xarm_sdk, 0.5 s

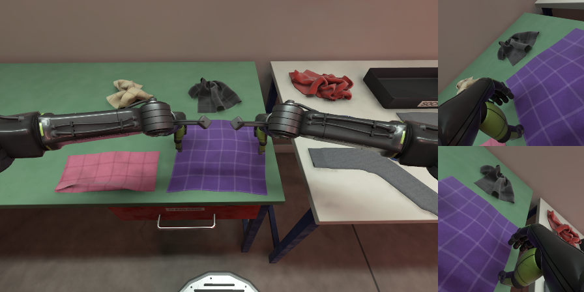R 522 -125 890, 0 1 -100, 100 0 0, 54, tips 15 12 124, 21 81 125, 4 81 125, -13 82 122, -27 84 109. L 531 122 889, 1 1 -100, -100 1 -1, 54, tips 15 -12 125, 21 -82 125, 4 -81 125, -12 -82 121, -28 -84 109. Base. Head 0 52. Camera 100 0 1404, 62 0 -79, 0 -100 0
right.set_servo_cartesian([521.7, -124.5, 889.8, -179.9, -0.3, 89.9])
right.set_gripper_position(481)
right.move_thumb(14.9, 12.0, 124.5)
right.move_index(20.9, 81.5, 125.1)
right.move_middle(4.2, 81.1, 125.4)
right.move_ring(-12.7, 82.0, 121.7)
right.move_little(-27.3, 83.6, 109.2)
left.set_servo_cartesian([530.8, 122.0, 888.6, -179.5, 0.7, -90.5])
left.set_gripper_position(481)
left.move_thumb(14.9, -12.2, 124.6)
left.move_index(21.0, -81.7, 125.5)
left.move_middle(3.9, -81.4, 125.1)
left.move_ring(-12.1, -82.2, 121.3)
left.move_little(-28.0, -84.1, 109.1)
base.move(0.0, 0.0, 0.0)
head.move(0.2, 51.6)

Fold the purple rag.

right.set_servo_cartesian([524.3, -120.3, 851.1, -179.7, -0.7, 88.7])
right.set_gripper_position(477)
right.move_thumb(15.0, 12.4, 124.4)
right.move_index(20.5, 81.2, 125.6)
right.move_middle(3.9, 81.4, 125.3)
right.move_ring(-12.7, 81.6, 121.1)
right.move_little(-27.2, 83.6, 109.1)
left.set_servo_cartesian([535.6, 112.5, 850.7, -179.4, 0.7, -92.0])
left.move_thumb(14.8, -11.5, 124.3)
left.move_index(21.1, -80.9, 125.8)
left.move_middle(3.9, -81.3, 125.4)
left.move_ring(-12.4, -81.4, 121.3)
left.move_little(-27.9, -83.5, 109.3)
base.move(-0.1, 0.2, 0.0)
